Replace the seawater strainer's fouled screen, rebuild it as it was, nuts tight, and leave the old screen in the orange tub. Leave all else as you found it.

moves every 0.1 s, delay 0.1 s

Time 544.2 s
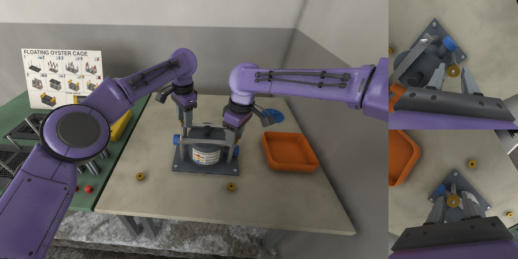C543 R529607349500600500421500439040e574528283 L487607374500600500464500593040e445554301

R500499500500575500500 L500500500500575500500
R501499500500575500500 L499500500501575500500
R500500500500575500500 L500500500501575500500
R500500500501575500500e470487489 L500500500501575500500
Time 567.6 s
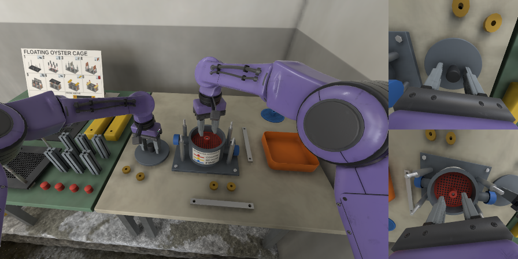C543 R508612361499600499404499472040e543535289 L453634364500600500403500526050e414548296

R500527500
R500519499
hold
hold
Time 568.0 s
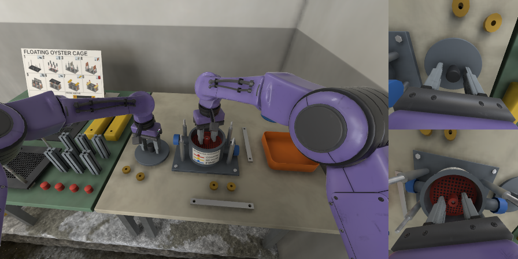C543 R508619361499600499404499472040e542537290 L453634364500600500403500526050e414548296

R500501500
hold
R500500500500501500460
hold
hold
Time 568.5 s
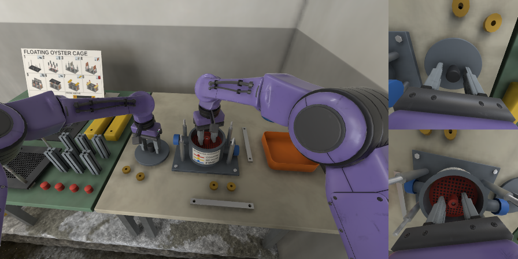C543 R508620361499600499404499473020e542537290 L453634364500600500403500526050e414548296

hold
L501499500
L500495500
R500499500 L500488500
R500494500 L500476500
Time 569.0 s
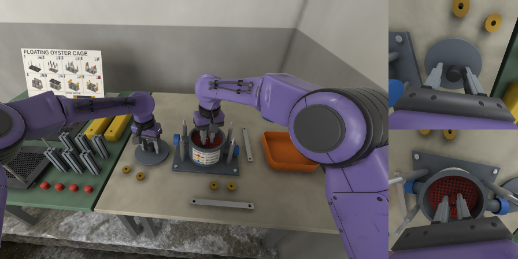C543 R508620361499600499404499473020e542537290 L453634364500600500403500526050e414548296

R500487500 L500465500
R500475500 L501456500
R500464500 L503451499500500500490
R500457500 L513448499
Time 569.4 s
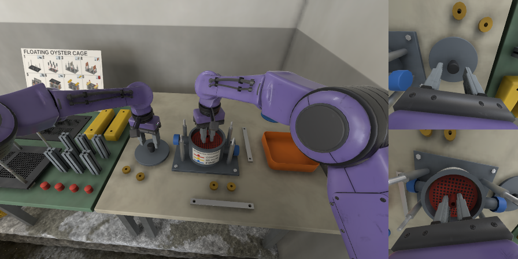C543 R508615361499600500404499473020e543535289 L453623364500600500403500526050e414542293

R502455498 L525446498e515483494
R511459492 L541452498
R523465484 L554460497
R537472474 L563472497
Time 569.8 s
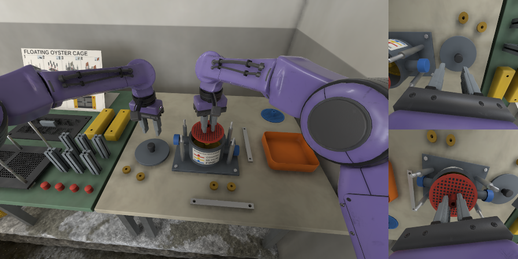C543 R510601360500600500404500473020e546529285 L462607364500600500403500526040e421537292

R548478466 L569480497
R556486460 L572488497
R559493457 L573493497e553514508
R560501456 L572497496
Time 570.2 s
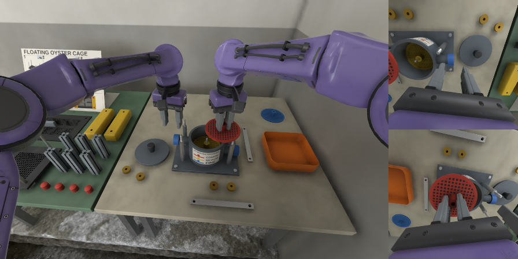C543 R524595350499600500404499473020e557518273 L483600363500600500403500526040e438538294

R559509456 L568500497
R557520458 L556502497
R554530461 L542502498
R546543467 L524502499
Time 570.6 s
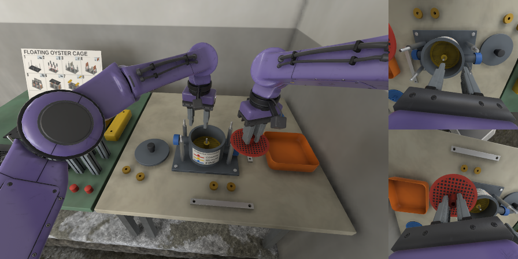C543 R543598337499600500404499473020e568512261 L504600362500600500403500526040e454545296

R535553473 L511501500
R523560482 L503500500
R513562490
R505559495
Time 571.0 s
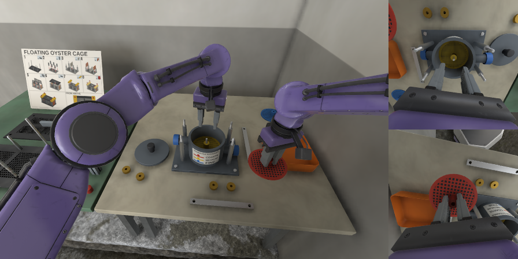C543 R554615329499600499404499473020e573513263 L508600362500600500403500526040e457547295

R502554498
R500546499
R500538499
R500528499
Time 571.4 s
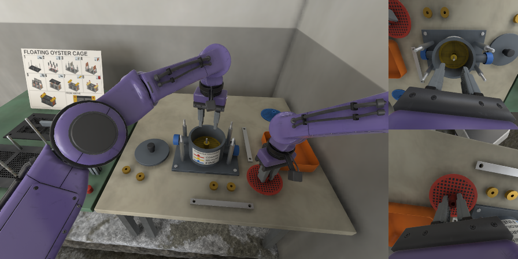C543 R555632328499600499404499473020e572518272 L508600362500600500403500526040e457547295

R500519500
R500510500
hold
hold
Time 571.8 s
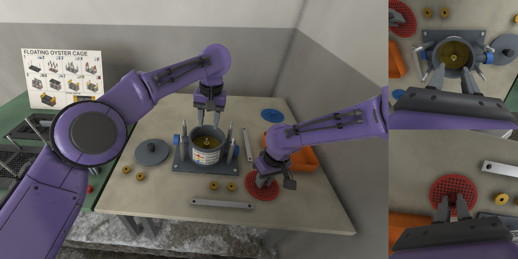C543 R555638328500600499404500473020e571520275 L508600362500600500403500526040e457547295

hold
R499501500500500500521 L500508500
L499517500
L499531499
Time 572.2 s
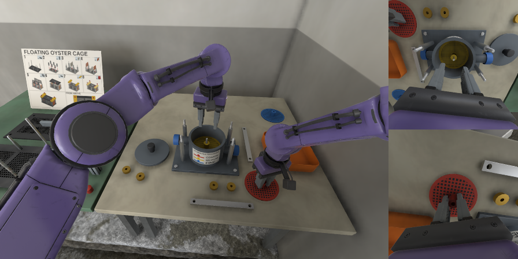C543 R555638328500600499404499473041e571520275 L508601362500600500403500526040e456547296

L499542499
L499548499
L499548500
L500541500
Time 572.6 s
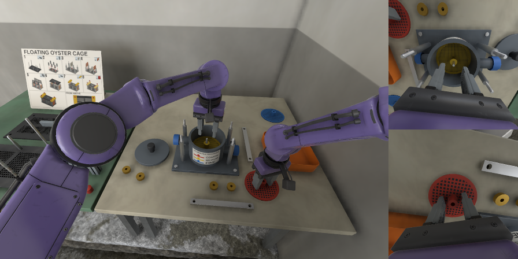C543 R555638328500600499404499473041e571520275 L508614361500600500403500526040e455550297

L500534500e497513506
L500524499
L500516500
L500508500
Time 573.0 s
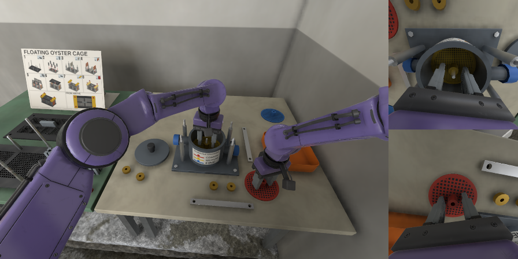C543 R555638328500600499404499473041e571520275 L508625361500600500403500526040e454553299

hold
hold
hold
L500500500500500500460
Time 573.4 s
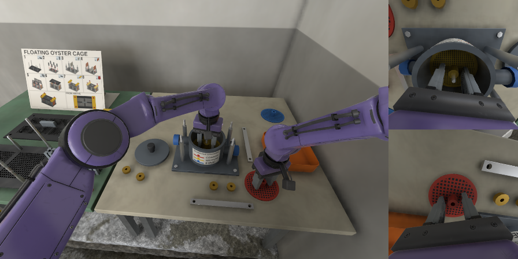C543 R555638328500600499404499473041e571520275 L508626361500600500403500526040e454554299

hold
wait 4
L500499500
L500494500
R500499500 L500486500
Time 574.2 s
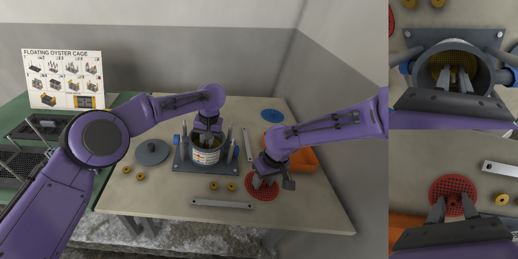C543 R555638328500600499404499473041e571520275 L508626361500600500403500526021e454554299

R500494500 L500473500
R500487500 L500462499
R500474500 L500454499
R499461500 L500451499
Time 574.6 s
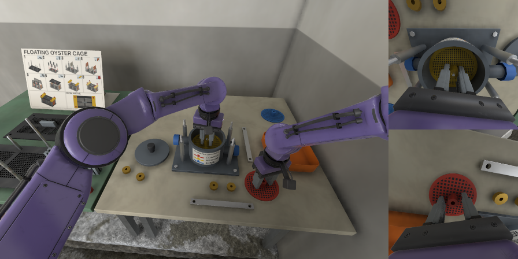C543 R555636328500600499404499473041e571519273 L508618361500600500403500526021e454550297

R496447503 L500451500
R491438507 L498452498
R482436513 L490457490
R473438519e491492487 L481462480e471466488
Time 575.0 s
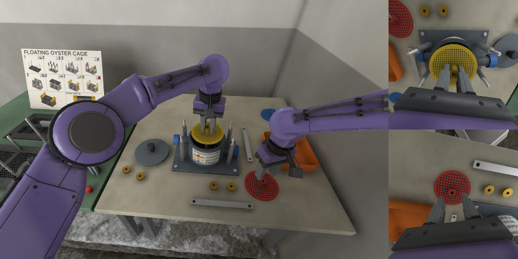C543 R554619329500600500404499473041e571513264 L508602361500600500403500526020e455545295

R463446525e484498501 L468471466
R454455531 L459479455
R448467536 L452491446
R443477539 L451503443
